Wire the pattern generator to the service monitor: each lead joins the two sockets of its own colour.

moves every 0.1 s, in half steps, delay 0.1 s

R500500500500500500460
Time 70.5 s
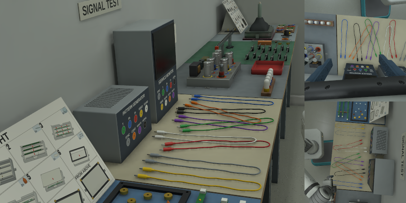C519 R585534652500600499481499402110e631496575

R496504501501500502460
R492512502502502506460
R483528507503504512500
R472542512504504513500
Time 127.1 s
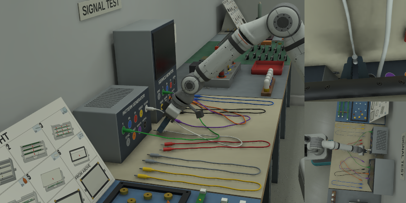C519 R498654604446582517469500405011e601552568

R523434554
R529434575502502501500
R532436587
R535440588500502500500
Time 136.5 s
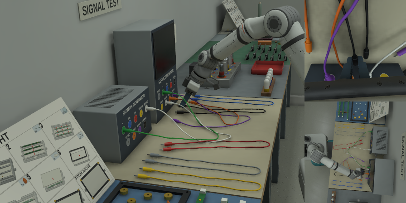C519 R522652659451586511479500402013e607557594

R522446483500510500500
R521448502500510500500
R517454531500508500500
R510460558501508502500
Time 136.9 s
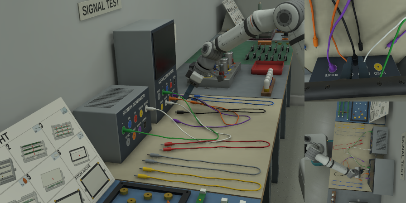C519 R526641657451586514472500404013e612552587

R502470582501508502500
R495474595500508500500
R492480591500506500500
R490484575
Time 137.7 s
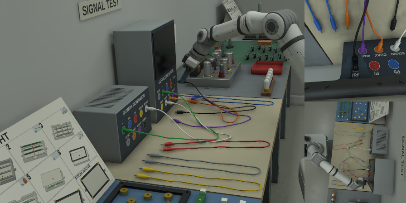C519 R524633684452586517466500406013e608561601

hold
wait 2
R497498503
R491498505
R489500505
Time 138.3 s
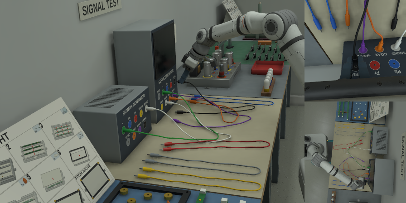C519 R523633684452586517466500406013e607561602

R489500505
R487500506
R483500505
R485498504
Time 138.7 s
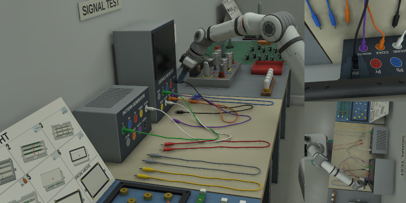C519 R521633685452586517466500406013e605563603

R485498504
R481498507
R477498508
hold
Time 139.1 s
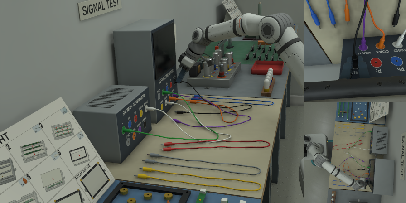C519 R520633686453587516466500406013e604565604

hold
R494498502
R502498499
hold
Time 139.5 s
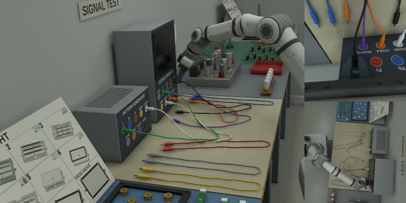C519 R519633686453587517466500406013e604565604

R504498499
hold
hold
R502498499500500500510
hold
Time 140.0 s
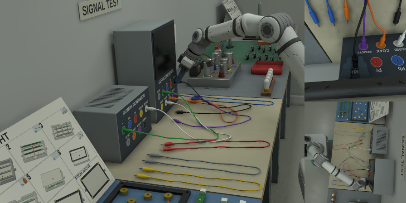C519 R519633686452586517466500406013e604564604

hold
hold
hold
hold
R505492496
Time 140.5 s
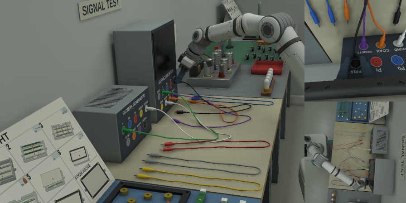C519 R520633686452586517466500406023e604564604

R511482493
R518472483500498500500
R519470472500496500500
R514482453500494500500
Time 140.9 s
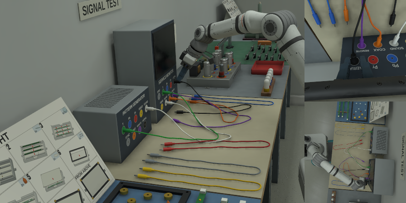C519 R522629683452586517467500406023e606562602

R508500438499492498491
R504528426499490498500
R505552420499490498500
R502572425499490498500
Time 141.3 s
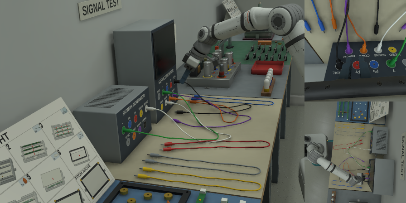C519 R524631670451586514473500404014e610556594

R497578437500490500500
R495578454498490501500
R495568468498492499500
R495548481
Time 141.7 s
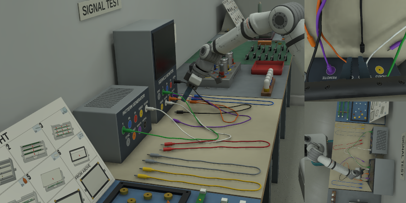C519 R524647657451586510480500402014e610554590

R497530488500498500500
R499512496
R500504500
hold
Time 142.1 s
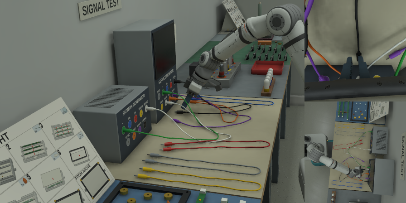C519 R523653655451587509481500402014e608555591

hold
R500498500500500500509
hold
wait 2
R498500499
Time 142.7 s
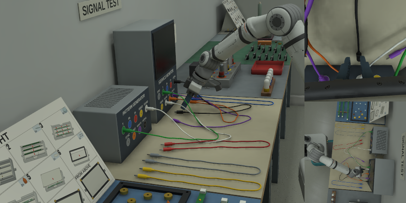C519 R523653655451587509481500402023e608555591

R493500498
R488502495
R483504492
R483510492
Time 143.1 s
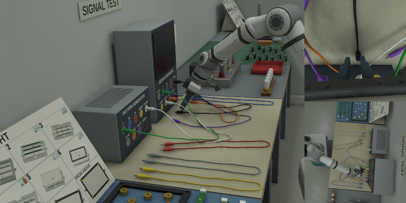C519 R522653655451587509481500402023e607556591

R488518495
R493520498
R498518499
R499510498
